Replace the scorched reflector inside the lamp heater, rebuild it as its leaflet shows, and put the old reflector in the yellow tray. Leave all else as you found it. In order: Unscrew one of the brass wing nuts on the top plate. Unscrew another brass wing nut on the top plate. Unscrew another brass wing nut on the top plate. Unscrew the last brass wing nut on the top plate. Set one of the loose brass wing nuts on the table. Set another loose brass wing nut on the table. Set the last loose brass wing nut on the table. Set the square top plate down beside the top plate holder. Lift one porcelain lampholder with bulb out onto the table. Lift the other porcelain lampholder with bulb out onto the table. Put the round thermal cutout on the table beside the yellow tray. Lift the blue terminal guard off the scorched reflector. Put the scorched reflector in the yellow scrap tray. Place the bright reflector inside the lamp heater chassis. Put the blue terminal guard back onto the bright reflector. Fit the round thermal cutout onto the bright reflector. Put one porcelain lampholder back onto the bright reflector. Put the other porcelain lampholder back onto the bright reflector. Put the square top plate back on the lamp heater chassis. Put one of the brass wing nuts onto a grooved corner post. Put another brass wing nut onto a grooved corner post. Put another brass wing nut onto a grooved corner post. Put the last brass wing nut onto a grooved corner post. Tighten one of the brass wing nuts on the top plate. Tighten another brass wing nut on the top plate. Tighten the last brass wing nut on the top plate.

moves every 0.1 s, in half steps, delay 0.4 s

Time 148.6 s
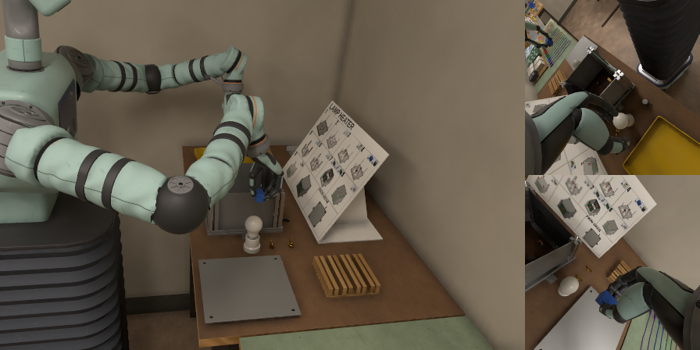C527 R507624470475597495595526518012t513528604i519553605m505552604e473590398 L482627575493591540483459590038t513486604i520436605m505435605e418600598

Lt499514501i499484501m499488501
Lt500520499i498479498m499480500
Lt500519497i498483497m498479499
hold
Lt500506499
Rt501518493m500491496
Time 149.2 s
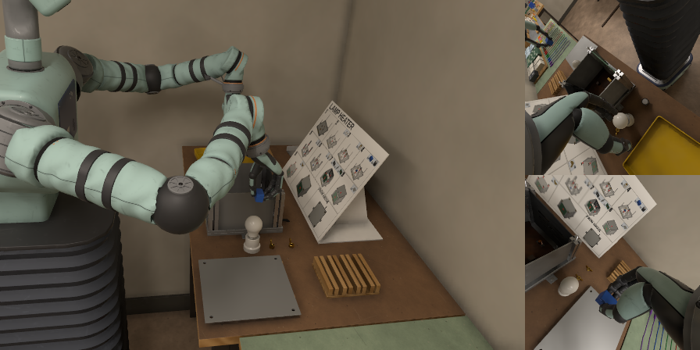C527 R507624470475597495595526518012t514528604i519553605m505552604e473590398 L482627575493591540483459590050t512492606i520428607m505431606e418600598

Li500499500
hold
hold
hold
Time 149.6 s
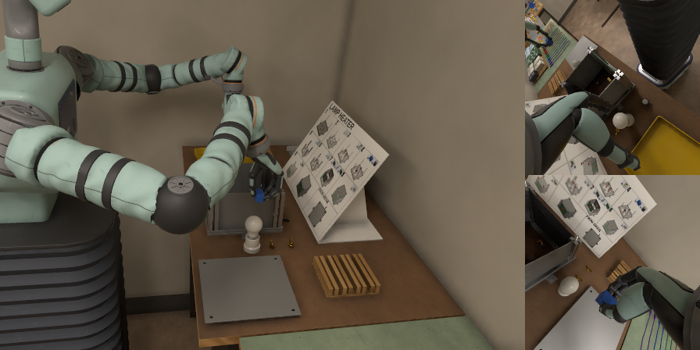C527 R507624470475597495595526518012t514528604i519553605m505552604e473590398 L482627575493591540483459590081t512510603i518412604m503411605e418600598

L513498466t500493501i500506501m500503500
L530498432t500487501i500511501m500509500
L540500415t500485501i500513501m500512500e561508450
L544500410t500487500i500512500m500512500e563510442
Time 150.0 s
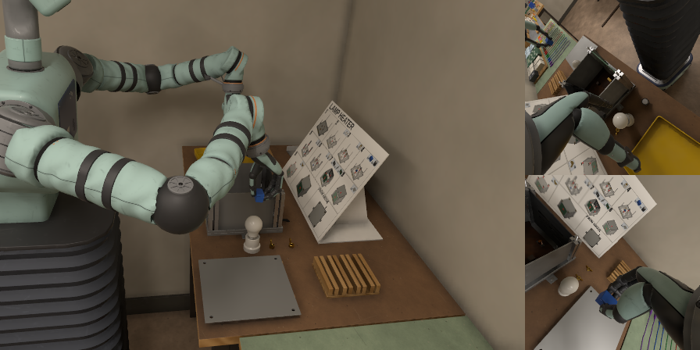C527 R507624470475597495595526518012t513528604i519553605m505552604e473590398 L482627575493591540483459590081t512511603i518410604m503410605e418600598

L543500407500500500500t500488500i500512500m500512500e560504437
L539504410t500487500i500511500m500512500e555504435
L532528427t500485500i500512500m500512500
L523556447t500488500i500512500m500512500
